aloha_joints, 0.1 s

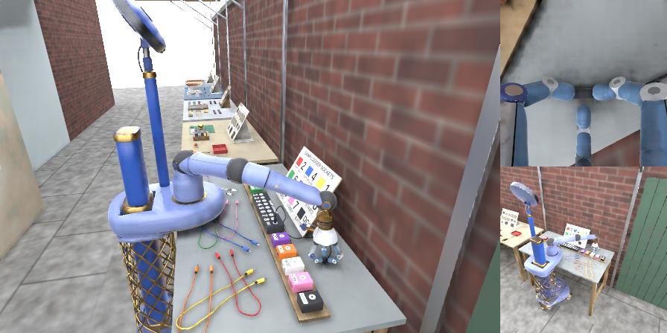R joints -122 -77 -131 48 -52 67 -31, 552 -419 854, 5 -4 -100, 98 18 4, 25, tips 0 -20 133, 18 10 132, -18 10 133. Torso joints 576. Base. Camera 112 -1262 1618, 17 91 -38, 98 -19 -2
[-2.124, -1.343, -2.284, 0.846, -0.910, 1.177, -0.547, 0.17, 0.000, -0.020, 0.133, 0.018, 0.010, 0.132, -0.018, 0.010, 0.133, 0.576, 0.000, 0.000, 0.000]

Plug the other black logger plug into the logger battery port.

[-2.128, -1.367, -2.288, 0.832, -0.919, 1.163, -0.556, 0.17, 0.000, -0.020, 0.133, 0.018, 0.010, 0.132, -0.018, 0.010, 0.133, 0.576, 0.000, 0.000, 0.000]
